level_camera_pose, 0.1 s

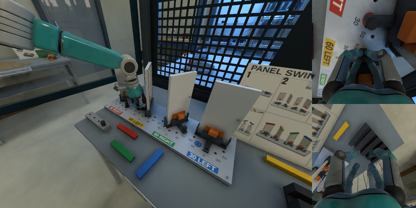R 411 158 17, 0 100 0, -60 0 -80, 36, tips 0 -24 123, 25 0 123, 0 25 123, -25 0 123. L -93 333 437, 9 99 7, -62 0 79, 10, tips 0 12 122, 11 0 122, 0 -12 122, -13 0 122. Base. Head 25 37. Camera 375, 0 60 80, 100 0 0
R603540254500600500440500420036t500500500i500500500m500500500r500500500 L477583359509599507438500579010t500500500i500500500m500500500r500500500 B500500500 E500500

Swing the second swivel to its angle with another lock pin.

R603540254500600500440500420037t500500499i500500501r499500500 L477584360509599507438500579000t500472478i462498462m499539464r537498466
